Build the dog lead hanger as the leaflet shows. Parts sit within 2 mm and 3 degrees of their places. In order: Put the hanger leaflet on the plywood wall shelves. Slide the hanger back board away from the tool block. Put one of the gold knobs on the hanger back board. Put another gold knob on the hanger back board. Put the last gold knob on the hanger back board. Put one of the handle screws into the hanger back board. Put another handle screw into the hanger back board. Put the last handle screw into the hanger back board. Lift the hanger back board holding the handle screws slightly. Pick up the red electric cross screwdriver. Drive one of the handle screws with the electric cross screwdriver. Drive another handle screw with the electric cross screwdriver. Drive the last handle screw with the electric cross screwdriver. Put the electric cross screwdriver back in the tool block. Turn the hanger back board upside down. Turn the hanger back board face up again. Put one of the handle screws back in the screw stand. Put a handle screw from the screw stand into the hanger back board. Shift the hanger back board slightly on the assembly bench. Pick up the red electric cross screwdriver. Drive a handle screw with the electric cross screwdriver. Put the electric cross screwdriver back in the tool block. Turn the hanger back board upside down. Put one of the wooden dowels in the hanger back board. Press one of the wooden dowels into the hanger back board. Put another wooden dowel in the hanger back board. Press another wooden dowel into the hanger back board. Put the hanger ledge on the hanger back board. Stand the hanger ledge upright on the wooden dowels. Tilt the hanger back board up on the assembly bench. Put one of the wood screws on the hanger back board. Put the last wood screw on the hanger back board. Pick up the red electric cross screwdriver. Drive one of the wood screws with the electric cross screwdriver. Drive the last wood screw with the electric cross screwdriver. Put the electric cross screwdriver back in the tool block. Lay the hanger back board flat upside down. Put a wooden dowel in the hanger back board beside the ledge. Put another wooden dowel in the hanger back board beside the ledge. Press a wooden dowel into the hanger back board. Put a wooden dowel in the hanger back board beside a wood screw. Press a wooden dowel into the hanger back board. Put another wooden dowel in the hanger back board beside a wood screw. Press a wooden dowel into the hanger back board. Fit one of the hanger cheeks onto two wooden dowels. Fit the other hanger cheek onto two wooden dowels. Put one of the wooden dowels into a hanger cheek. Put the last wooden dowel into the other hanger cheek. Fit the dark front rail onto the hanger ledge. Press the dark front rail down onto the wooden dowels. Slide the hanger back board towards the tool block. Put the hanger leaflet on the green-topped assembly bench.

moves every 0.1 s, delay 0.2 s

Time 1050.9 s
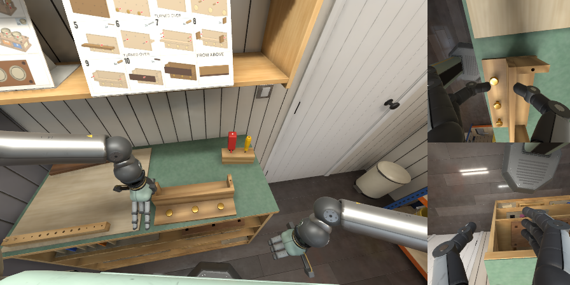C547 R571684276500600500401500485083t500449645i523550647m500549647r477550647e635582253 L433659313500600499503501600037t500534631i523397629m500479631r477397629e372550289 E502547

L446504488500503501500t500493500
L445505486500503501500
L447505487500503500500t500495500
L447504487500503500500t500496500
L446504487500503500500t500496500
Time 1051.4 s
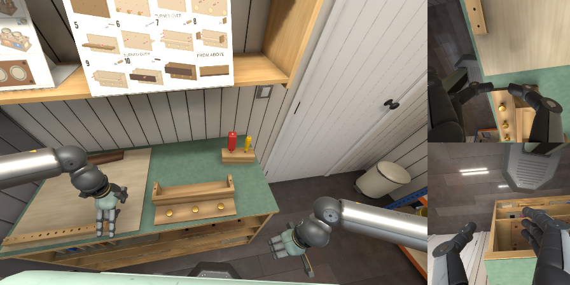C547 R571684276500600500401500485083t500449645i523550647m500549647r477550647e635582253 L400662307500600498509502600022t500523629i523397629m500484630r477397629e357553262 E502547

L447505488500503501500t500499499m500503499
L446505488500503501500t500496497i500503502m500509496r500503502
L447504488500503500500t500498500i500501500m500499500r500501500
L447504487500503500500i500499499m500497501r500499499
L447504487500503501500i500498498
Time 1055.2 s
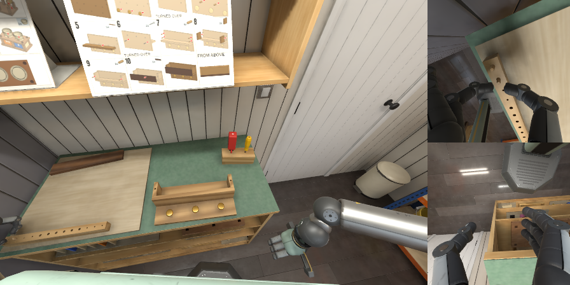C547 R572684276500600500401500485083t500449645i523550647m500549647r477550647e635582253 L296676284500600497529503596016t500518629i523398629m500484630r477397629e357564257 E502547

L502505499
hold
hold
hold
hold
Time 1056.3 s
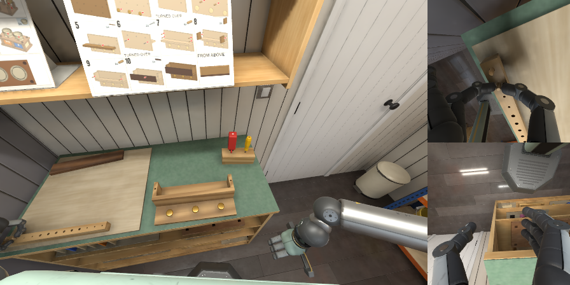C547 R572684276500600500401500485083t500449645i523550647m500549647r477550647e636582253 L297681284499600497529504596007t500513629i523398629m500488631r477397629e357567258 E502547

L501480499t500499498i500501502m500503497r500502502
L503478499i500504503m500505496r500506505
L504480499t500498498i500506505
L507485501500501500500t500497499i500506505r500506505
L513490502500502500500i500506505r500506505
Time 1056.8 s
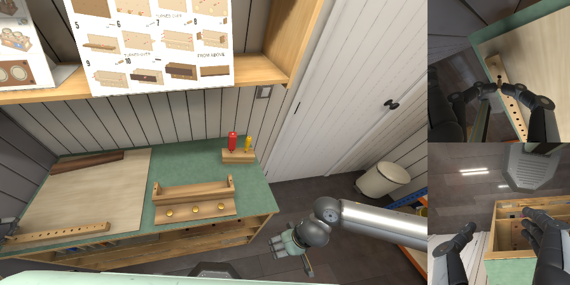C547 R572684276500600500401500485083t500449645i523550647m500549647r477550647e636582253 L297673284499600497529504596004t500513628i523400631m500491630r477400632e356562254 E502547

L520493503500503500500i500506505r500506505
L531492506500504500500i500507505r500506504
L539491509500505499500i500507504r500503502
L546490511500506499500
L551489512500507500500i500506503r500503502
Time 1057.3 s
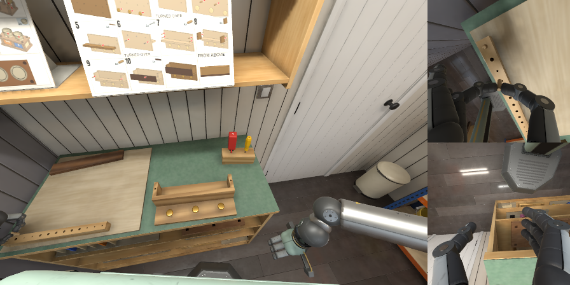C547 R572684276500600500401500485083t500449645i523550647m500549647r477550647e636582253 L306669286498600497533504594004t500512628i523408637m500491630r477408638e354557245 E502547

L554489512500508500500i500505503
L554491512500508500500
L555492513500507499500
L555492513500507499500
L555492513500508499500
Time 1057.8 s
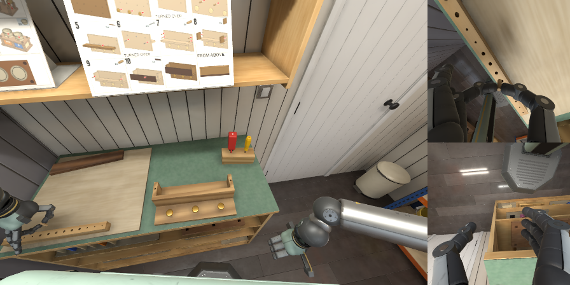C547 R571684277500600500401500485083t500449645i523550647m500549647r477550647e635582254 L335664294498600497546504589004t500512629i523417642m500491630r477412641e353553235 E502547

L555493513500509500500
L554495512500509500500
L555496513500509499500
L555496513500508499500
L554496513500508500500
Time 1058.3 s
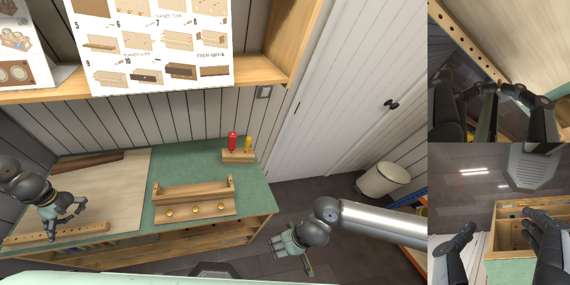C547 R571684277500600500401500485083t500449645i523550647m500549647r477550647e635582254 L364661301497600497559504580004t500512629i523417643m500491630r477412641e353553239 E502547

Re500500500 L554497513500509500500e506503535
L555497514501509499500e508501540
L554496514501509499500e512501543
L554497512500509500500e515505545
L554497513500509500500e518504547
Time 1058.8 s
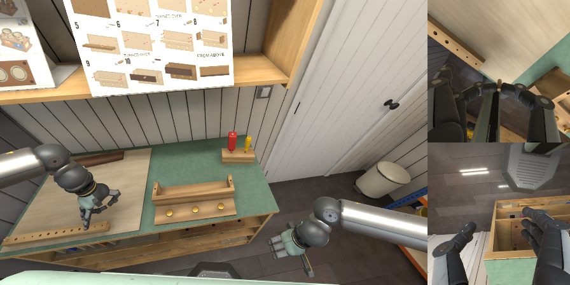C547 R571684276500600500401500485083t500449645i523550647m500549647r477550647e635582253 L394659309498600498572503570004t500512629i523417643m500491630r477412641e355555256 E502547

L553497513500508500500e523502549
L554497514500508500500
L555497513500509500500
L554497513500509499500e536499547
L555497513500509499500e541494547
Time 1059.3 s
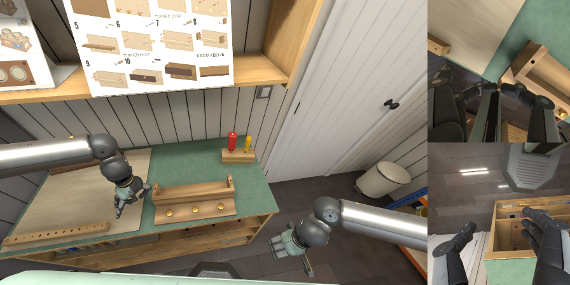C547 R571684276500600500401500485083t500449645i523550647m500549647r477550647e635582253 L423658316497600499582503557004t500512629i523417643m500491630r477412641e366557281 E502547

L553497513500509500500e545495544
L554498513500509500500e549495541
L554498514500508500500e551491537
L552498514500507500500e551494531
L553499514500508499500e551501526
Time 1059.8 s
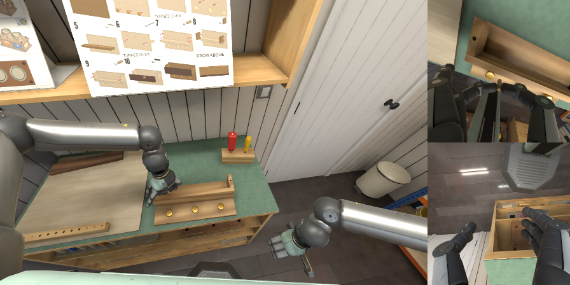C547 R571684276500600500401500485083t500449645i523550647m500549647r477550647e635582253 L450657323497600499590503544004t500512629i523417643m500491630r477412641e389555305 E502547

L553500514501508499500e550502521
L553500515501507500500
L552500514500507500500
L554501515500507499500
L553501514500507499500e557498508
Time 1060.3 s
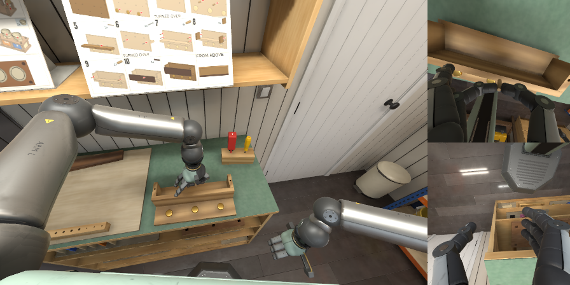C547 R571684276500600500401500485083t500449645i523550647m500549647r477550647e635582253 L481657332496600499595504530004t500512629i523417643m500491630r477412641e417554318 E502547

L551501514500506500500e560492503
L549501515501506500500
L543503513501506499500
L534507509501505499500
L520511505
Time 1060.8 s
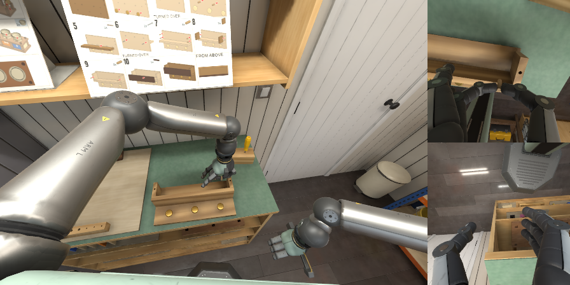C547 R571684276500600500401500485083t500449645i523550647m500549647r477550647e634582253 L509659340496600499598504518004t500512629i523417643m500491630r477412641e447553321 E502547

L508513502500501500500
L501508500
hold
hold
hold
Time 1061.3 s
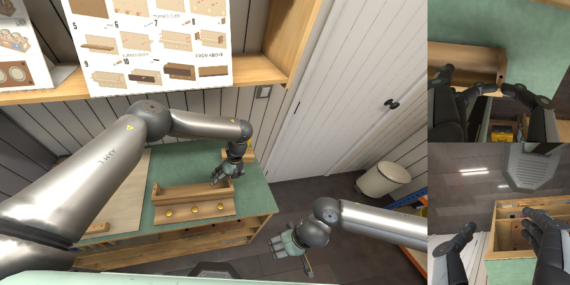C547 R571684276500600500401500485083t500449645i523550647m500549647r477550647e634582253 L517664343496600499599504514004t500512629i523417643m500491630r477412641e460557318 E502547

hold
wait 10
L497500499
hold
hold
hold
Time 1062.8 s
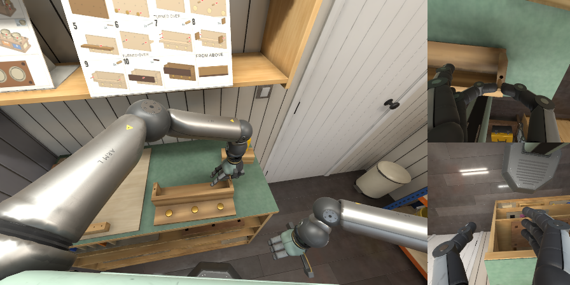C547 R571684276500600500401500485083t500449645i523550647m500549647r477550647e634582253 L517664343496600499599504514004t500512629i523417643m500491630r477412641e459557318 E502547

L500501501
L501503502
L501502501
L500500500
hold
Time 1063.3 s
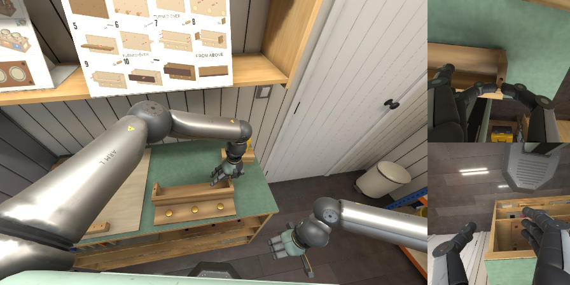C547 R571684276500600500401500485083t500449645i523550647m500549647r477550647e634582253 L517665344496600499599504514004t500512629i523417643m500491630r477412641e460558318 E502547

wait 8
L499500498
L500501498
L500501498
L499501499
L499501499
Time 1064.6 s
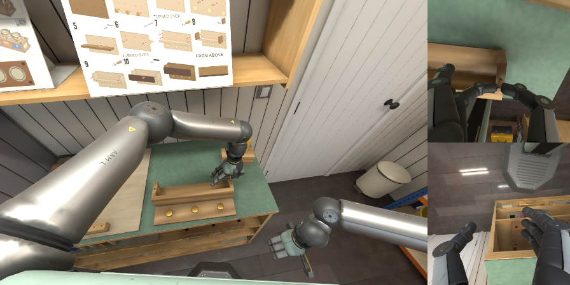C547 R571684276500600500401500485083t500449645i523550647m500549647r477550647e634582253 L518665344496600499599504514004t500512629i523417643m500491630r477412641e461559318 E502547

L499501498
L499501498
hold
hold
hold
